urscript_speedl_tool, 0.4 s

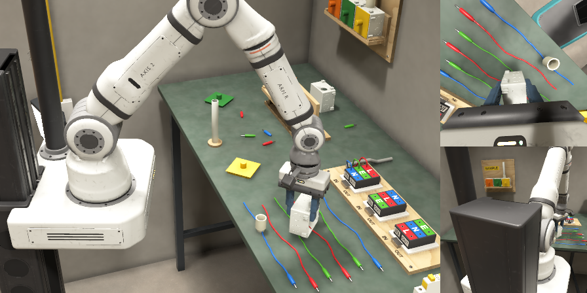R 199 948 1195, 1 100 0, -89 1 45, 48. Base. Camera 1015, 0 54 84, 100 0 0

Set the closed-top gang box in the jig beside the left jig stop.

speedl(in_tool([0.002, 0.001, -0.030, -0.01, 0.00, -0.04]), a=5)
rq_move(155)
set_base([0.000, 0.000, 0.000])
